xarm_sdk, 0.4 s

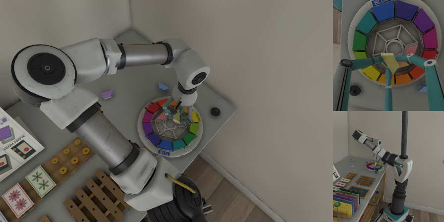R -60 -508 71, 0 0 -100, 23 -97 0, 29, tips 0 -19 200, 21 13 201, -17 10 199. Base. Camera 152 -188 818, -20 -42 -88, -95 30 7
arm.set_servo_cartesian([-60.4, -508.2, 70.5, -179.9, -0.3, 13.3])
arm.set_gripper_position(143)
arm.move_thumb(0.0, -18.8, 199.8)
arm.move_index(21.5, 13.2, 200.7)
arm.move_middle(-16.6, 9.9, 199.2)
base.move(0.0, 0.0, 0.0)

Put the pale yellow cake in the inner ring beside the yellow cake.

arm.set_servo_cartesian([-80.7, -505.5, 53.3, -179.6, 0.4, 29.9])
arm.set_gripper_position(70)
arm.move_thumb(0.0, -17.3, 199.8)
arm.move_index(13.5, 8.6, 198.6)
arm.move_middle(-12.5, 11.0, 198.4)
base.move(-0.1, 0.0, 0.0)
